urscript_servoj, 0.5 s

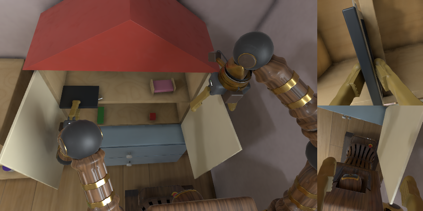R joints 155 4 64 60 153 110 -128, 363 -32 1042, 0 0 -100, 0 -100 0, 100. L joints 134 12 -30 121 149 -87 -71, 537 415 759, 100 -4 0, 0 -1 -100, 13. Torso joints 71. Camera 100 211 1500, 50 -16 -85, -9 -99 13
servoj([2.7102, 0.0724, 1.1229, 1.0397, 2.6780, 1.9245, -2.2370]) # right
rq_move(0) # right
servoj([2.3429, 0.2016, -0.5260, 2.1166, 2.6078, -1.5102, -1.2366]) # left
rq_move(223) # left
set_torso([0.071])

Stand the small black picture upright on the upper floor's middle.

servoj([2.3954, 0.2097, -0.4786, 2.1221, 2.5674, -1.4672, -1.1384]) # left
rq_move(255) # left
